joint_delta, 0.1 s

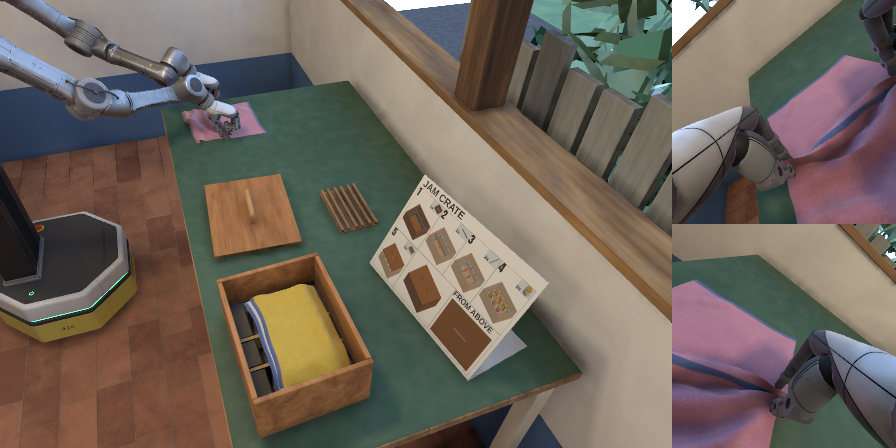R joints 43 11 -48 49 7 -50 59, 778 -116 17, 2 -1 -100, 99 -10 2, 11, tips 14 22 134, 19 50 134, 7 47 80, -11 44 71. L joints 39 11 -45 58 6 -51 52, 752 98 17, 2 0 -100, -100 0 -2, 0, tips 16 -36 134, 19 -52 135, 7 -49 68, -11 -47 61. Torso joints 830. Base. Camera 586 -1749 1046, 26 68 -68, 94 -34 2

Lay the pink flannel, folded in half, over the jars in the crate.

R501498499494498505503489t502522495i503486493m500500497r500500498 L500498499491499505501500t505461482i507535478m500500500r500500500 B500500500
